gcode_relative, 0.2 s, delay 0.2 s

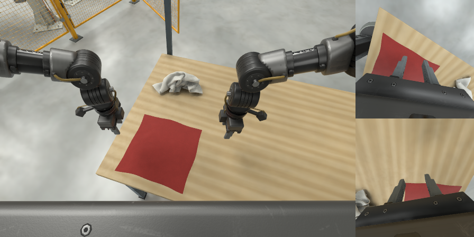R 445 -191 142, 0 0 -100, -100 3 0, 51. L 460 237 141, 0 0 -100, 100 -1 0, 40. Base. Head 0 58. Camera 119 0 746, 53 0 -85, 0 -100 0

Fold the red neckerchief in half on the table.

T1 G91 G1 X-10.4 Y22.3 Z-14.1 A0.0 B0.0 C-2.5 S43.2
T2 G91 G1 X0.2 Y-6.7 Z-13.6 A0.0 B0.1 C-2.8 S36.7
